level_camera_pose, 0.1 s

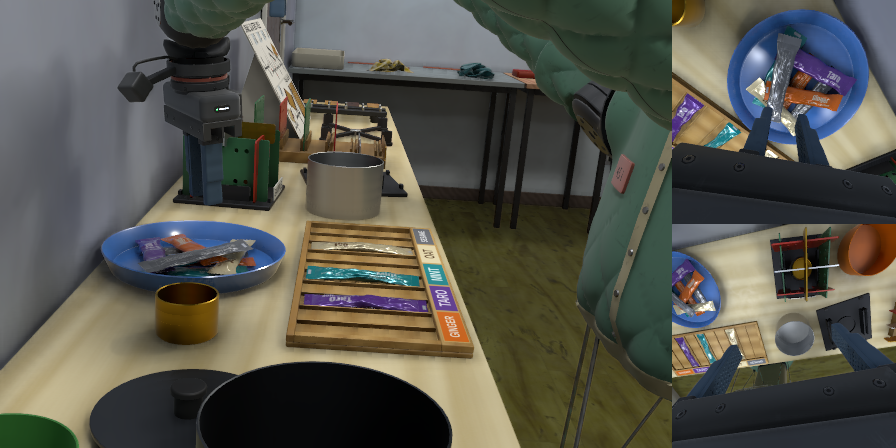R -85 18 1205, 0 100 0, -4 0 100, 110. L -140 225 890, 6 100 8, -55 -3 83, 29. Camera 328, 2 28 96, 100 -6 0
R479505551500600500496500600110 L465556472506600508445497583029

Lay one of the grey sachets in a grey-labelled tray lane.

L464559470505599509445496583040
